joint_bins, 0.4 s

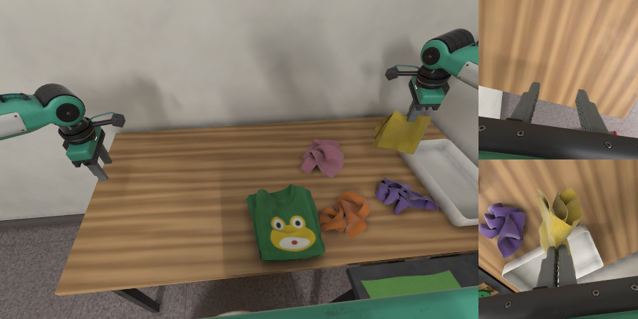R joints 90 66 -89 80 77 -91 -57, 630 -580 996, 5 -22 -98, 95 -30 11, 3. L joints 99 57 -110 105 92 -77 -38, 565 323 938, 0 0 -100, -100 -9 0, 50. Torso joints 641. Base. Head -6 49. Camera 133 -8 1429, 65 -6 -75, -10 -100 0

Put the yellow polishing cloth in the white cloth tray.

119 138 135 100 124 160 69 7 128 128 128 128 128 128 128 116 128 128 128 128 128 128
